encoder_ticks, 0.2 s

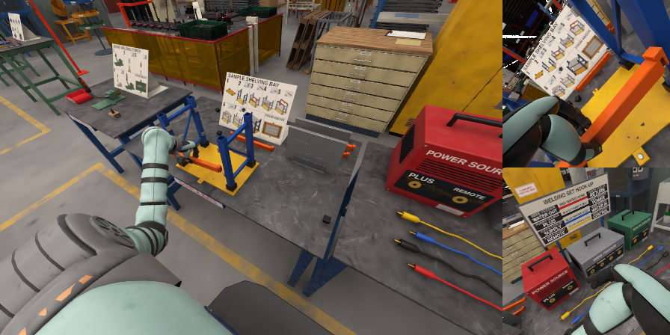R joints 68 137 -44 130 -78 53 -90, 381 -348 1264, 48 66 -57, 59 -73 -34, 81, tips 13 -10 103, 18 89 104, 3 90 105. L joints 14 26 41 97 62 -102 5, 423 547 880, 0 8 -100, -100 -9 -1, 12, tips 12 -26 104, 18 -50 105, 3 -50 105. Torso joints 277. Base. Head 32 43. Camera 108 44 1404, 55 38 -74, 52 -85 -5
2820,3610,1551,3533,1166,2646,1023,81,13,-10,103,18,89,104,3,90,105,2204,2345,2516,3153,2750,889,2100,12,12,-26,104,18,-50,105,3,-50,105,277,0,0,2048,2408,2542

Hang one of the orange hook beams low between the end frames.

2822,3611,1550,3533,1168,2646,1021,81,13,-10,103,18,89,104,3,90,105,2223,2347,2502,3134,2728,904,2101,0,14,-38,101,17,-43,103,3,-47,104,277,0,0,2048,2408,2541
